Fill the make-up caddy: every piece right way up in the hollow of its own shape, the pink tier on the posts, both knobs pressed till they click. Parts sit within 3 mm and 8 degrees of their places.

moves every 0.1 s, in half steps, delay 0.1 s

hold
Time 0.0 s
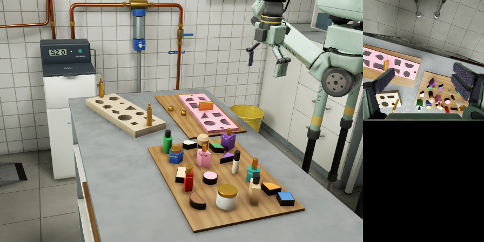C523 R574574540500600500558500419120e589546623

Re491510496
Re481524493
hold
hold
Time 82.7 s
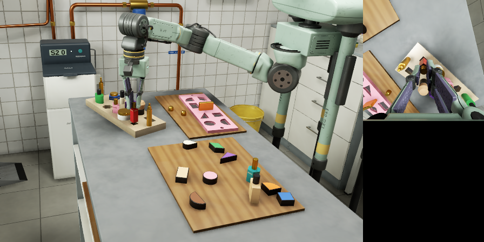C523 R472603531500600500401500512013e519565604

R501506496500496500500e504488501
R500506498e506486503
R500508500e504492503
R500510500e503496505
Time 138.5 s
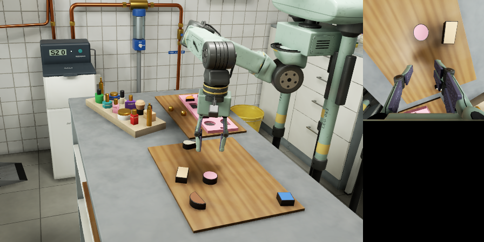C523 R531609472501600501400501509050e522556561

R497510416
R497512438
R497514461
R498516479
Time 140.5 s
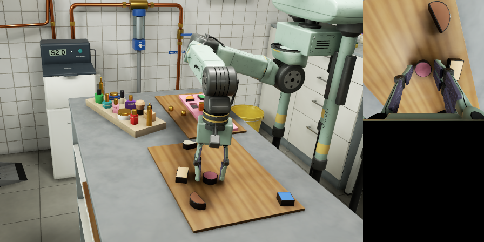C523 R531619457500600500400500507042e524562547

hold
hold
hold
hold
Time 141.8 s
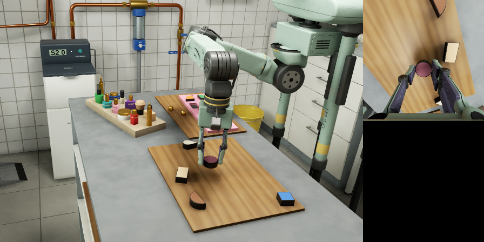C523 R532611471499600499400499507037e521557561

R506494613
R506498613502498498500
R506498611
R507500609502498498500e503506604
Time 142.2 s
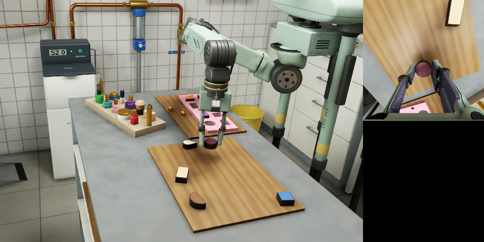C523 R533610495500600499400500506037e520555585

R505500609e507512605
R504502611502498498500
R506502613
R506504611
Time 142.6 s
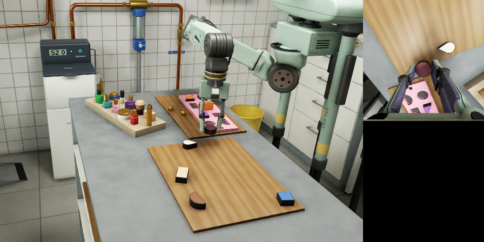C523 R534611518500600499400500505037e523557608

R506506603502498498500
R505508594
R505508574
R502508553
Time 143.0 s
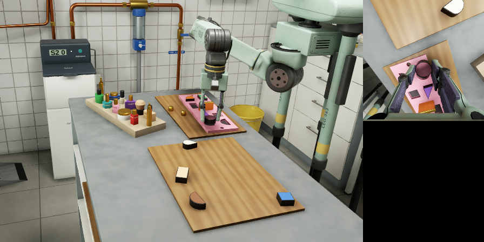C523 R535612537500600499400500504037e531562627

R502510531
R501512516
R501510508
R500508502
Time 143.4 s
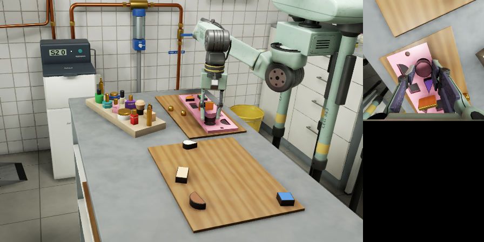C523 R535614542500600500400500504037e533564631

hold
hold
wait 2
R500504498
R500508498
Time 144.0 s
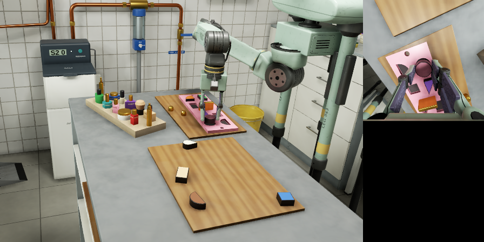C523 R535615542500600500400500504037e533564631

R500508498
R500508500
R500508500
R500508500
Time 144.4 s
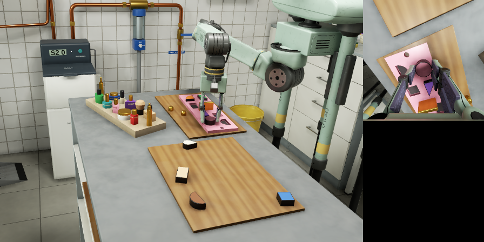C523 R535616541500600500400500504037e532565631

R500508500
R500510500
R500508500500500500500
hold
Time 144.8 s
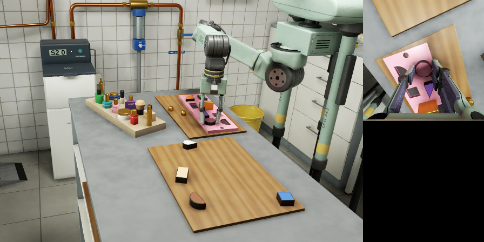C523 R535618541500600500400500504037e532565631

hold
R500500500500500500510
R500500500500500500507
hold
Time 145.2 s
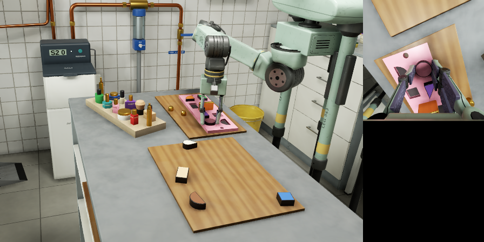C523 R535618541500600500400500504041e532565631

hold
hold
hold
R499480496
R496464487
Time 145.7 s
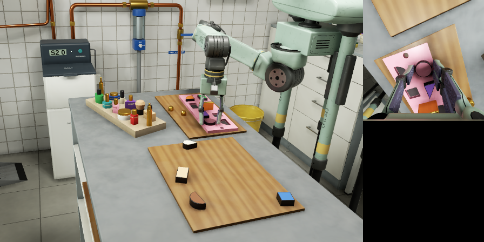C523 R535617541500600500400500504044e532565631

R489460459
R480470429500500500497
R474480406500502500500
R472486397
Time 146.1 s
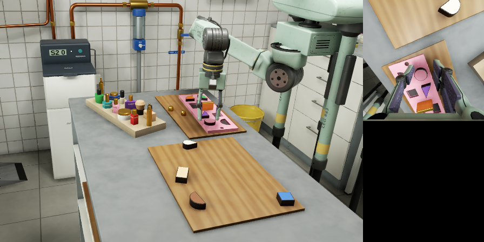C523 R532610528500600500400500504044e526559618

R472492397500504500500
R472496395
R472498395498504502500
R471500393
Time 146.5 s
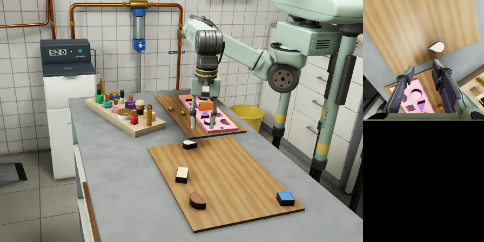C523 R526608506501600501400501506041e521556596

R470500395498504502500
R470502395
R468502395500504502500
R470504397
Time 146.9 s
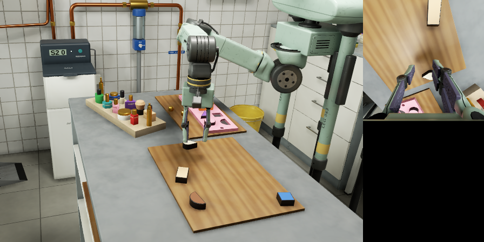C523 R520609484501600501400501509041e519556574

R472506399498502502500
R473508404498502502500
R478510419
R483512438
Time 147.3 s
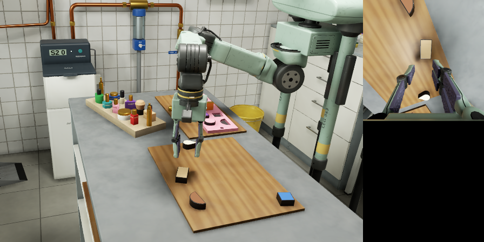C523 R515610464501600501401501510041e523559553

R486514463
R491516480
hold
R500506498
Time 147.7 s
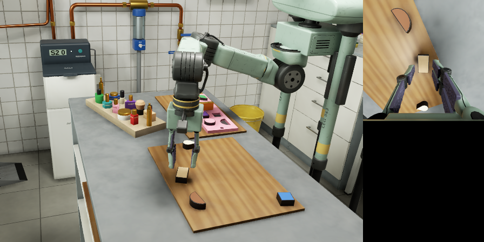C523 R513612459501600500401500510041e524562548

R500502502500502502500
hold
hold
R500514500
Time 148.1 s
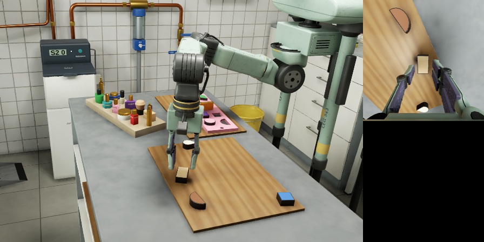C523 R513613459500600500401500511041e524561548

R500530500
R500534500
R500524500
R500512500
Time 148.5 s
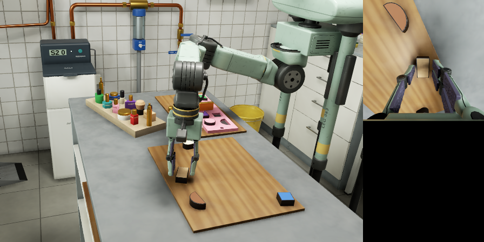C523 R513618459500600500401500511041e523564549

R500506500
hold
R500500500500500500478
hold
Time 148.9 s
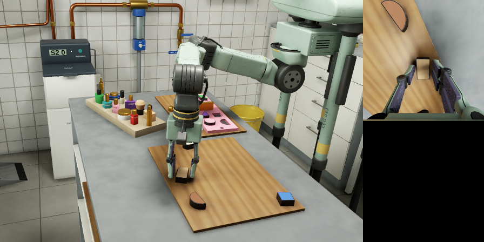C523 R513619459500600500401500511040e523564549

hold
hold
hold
hold
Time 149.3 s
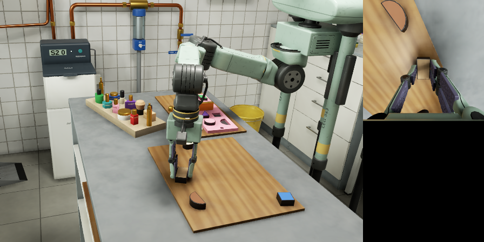C523 R513619459500600500401500511029e523564549

hold
hold
hold
hold
R500480502
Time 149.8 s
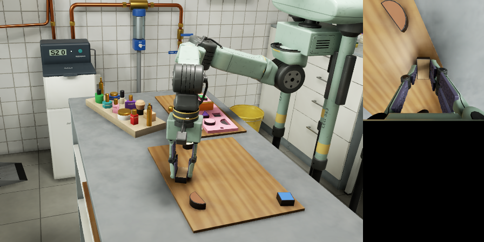C523 R513619459500600500401500511029e523564549

R501460508
R502446533
R505446560500498500500
R507458587500494500500
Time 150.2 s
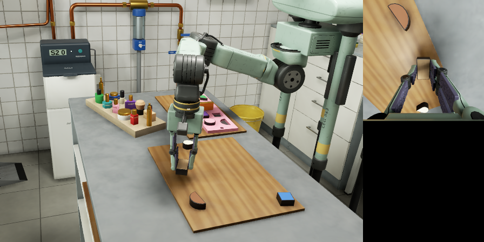C523 R513611464499600500401499511029e522559555

R508472599500490498500
R509482607500488498500
R508488611502488498500
R508494611502488498500e495504605
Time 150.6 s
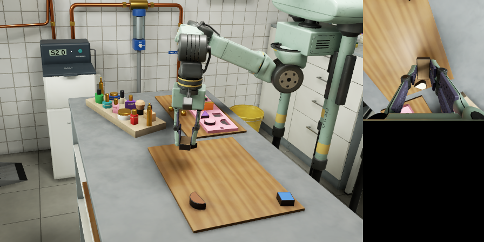C523 R515605484499600499400499504029e520555577

R510498612502488498500
R510500612502488498500
R510500612502488498500
R509500609503488496500
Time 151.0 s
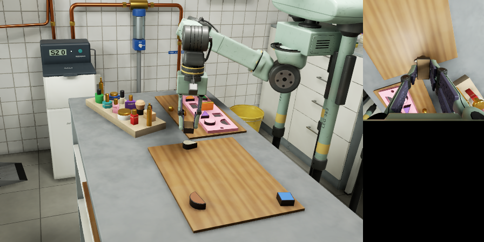C523 R517604507499600499400499495029e521557600

R508502611502486498500
R509502609500486498500
R510500610500488498500
R509500607502488498500
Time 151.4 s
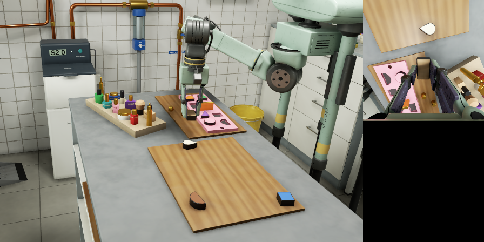C523 R518605530499600499401499486029e528561622

R508500611502488498500e561510599
R509500609502488498500e574496595
R510500612502488498500e581500592
R510500610502488498500e588498585
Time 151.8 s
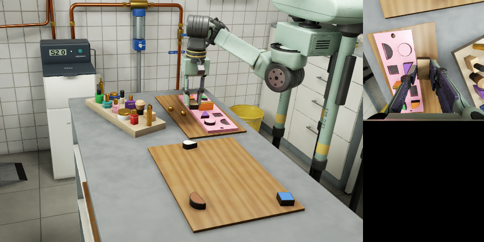C523 R520604553500600500403500477029e543562642

R509502607500488500500e592508578
R508510599500492500500e593504568
R506520589500494498500e588500555
R504532554
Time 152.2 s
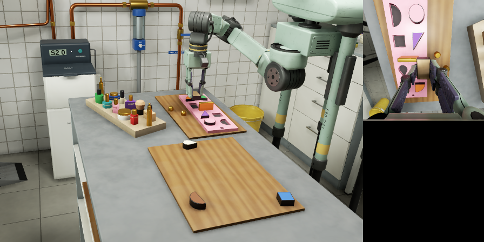C523 R522606575500600499404499471029e562563657

R502540521
R500534502
R498524500
R500512500
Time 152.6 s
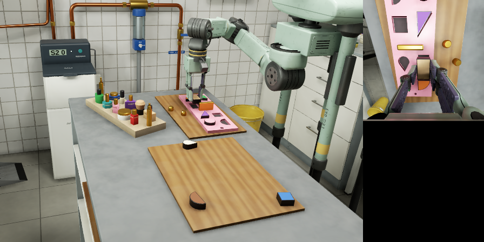C523 R523613580501600500405501470029e564566659

R500508500
hold
hold
hold
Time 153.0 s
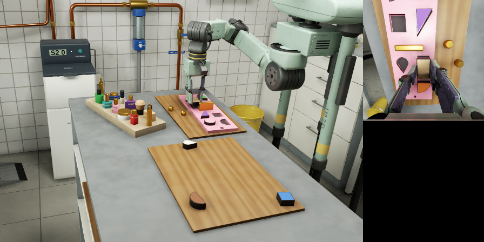C523 R523615580501600500405500470029e564567659

R500502500
R500504500
R500506500
R500508500
R500508500
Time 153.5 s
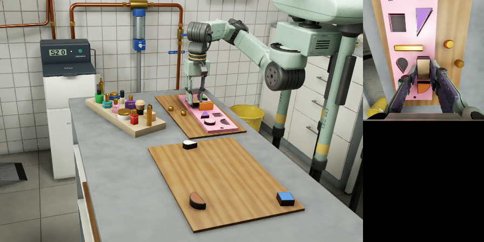C523 R523615580501600500405500470029e564567659

R500508500
R500510500
R500510500
R500506500
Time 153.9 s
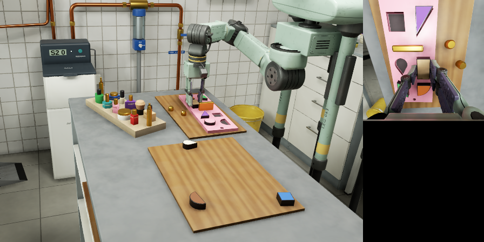C523 R523618580501600500405500470029e564568660

hold
hold
R500500500500500500510
R500500500500500500507
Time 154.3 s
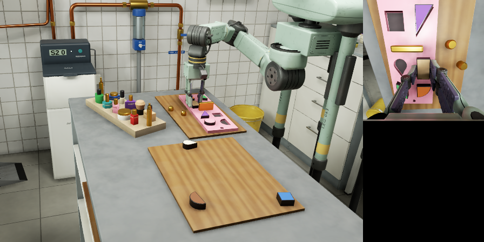C523 R523618580501600500405500470029e564568660

hold
hold
hold
hold
R500478500
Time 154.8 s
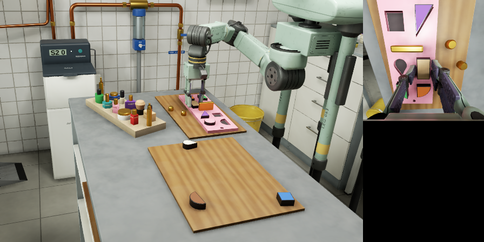C523 R523618580501600500405500470036e564568660

R501456494
R501446472
R498450443
R498468412500498500500
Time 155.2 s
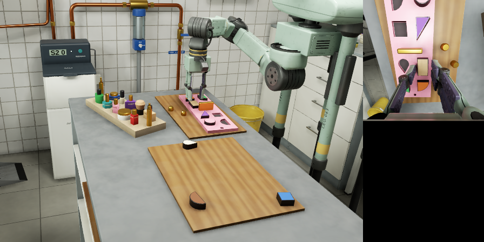C523 R523608574500600500405500470036e560562655

R499488394500496500500
R499500384500496500500
R498500386500496500500
R499500384500494502500e414498405
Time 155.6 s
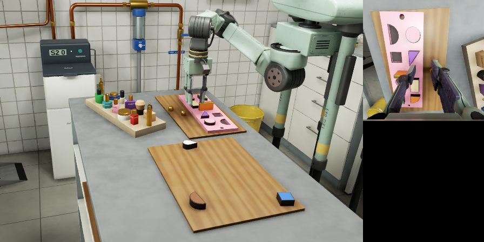C523 R522607551501600501406501467036e543554638

R499500384498494502500e418508402
R499502384498496500500
R499500384498496500500
R499500382498496502500e444516386
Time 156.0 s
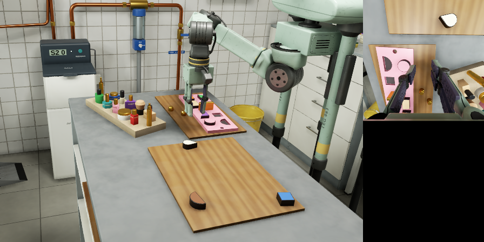C523 R522606527501600501407501464036e528553616

R497502384498496502500e450526385
R497502386498494502500e464514386
R498500386500494502500
R499500384
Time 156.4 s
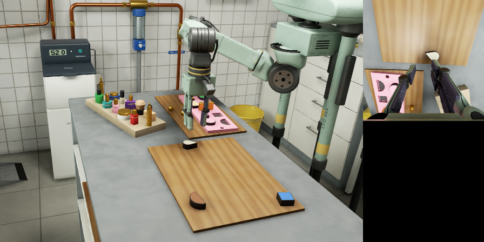C523 R522606502500600501408501460036e520556591

R497502384498496502500
R497500382498494502500
R498500386498494502500
R497500386498494502500
